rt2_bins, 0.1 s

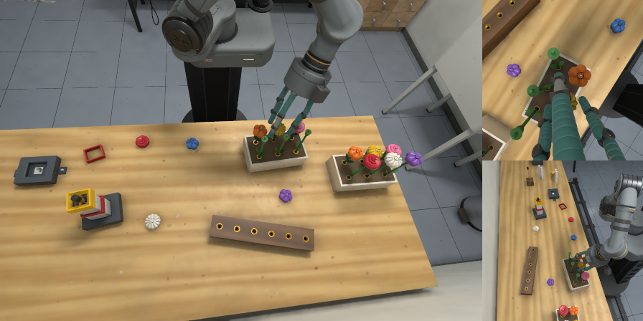R 411 165 144, 28 -27 -92, -29 -94 19, 61. Base. Camera 764 -32 730, -40 12 -91, 10 99 9

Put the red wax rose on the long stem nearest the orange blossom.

0 125 127 137 128 128 128 134 128 128 128
